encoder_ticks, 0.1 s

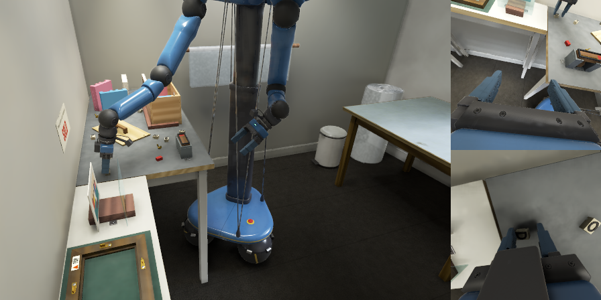R joints 14 37 41 -8 -68 39, 642 -379 30, 14 -16 -98, -77 -64 -1, 45. L joints 14 -17 117 46 -79 115, 427 145 138, 48 -60 -64, -77 -64 3, 94. Torso joints 806. Base. Camera 1463 450 717, -82 -29 -49, -35 94 2
2203,2464,2514,1962,1277,2494,45,2212,1859,3375,2569,1152,3362,94,806,0,0,2048

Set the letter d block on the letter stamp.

2206,2473,2483,1961,1293,2494,5,2207,1862,3373,2565,1153,3367,94,806,0,0,2048
